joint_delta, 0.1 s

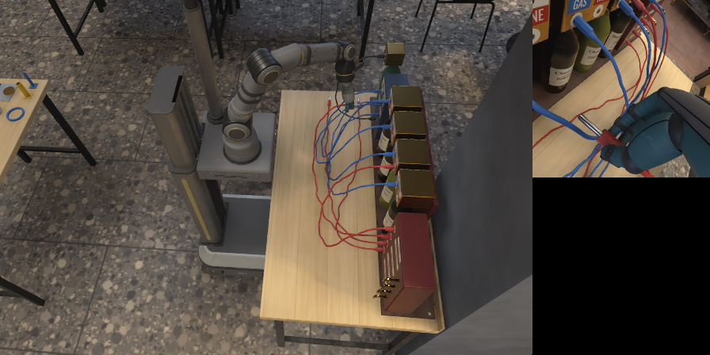R joints -3 18 29 96 148 -77 -48, 456 139 311, 12 26 -96, 5 -96 -26, 9, tips 13 27 104, 18 49 105, 3 50 105. Torso joints 576. Base. Camera 296 -903 1476, -9 52 -85, 100 8 -5

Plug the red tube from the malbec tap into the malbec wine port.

R503576478390471467483491t503520493i499487495m500493497
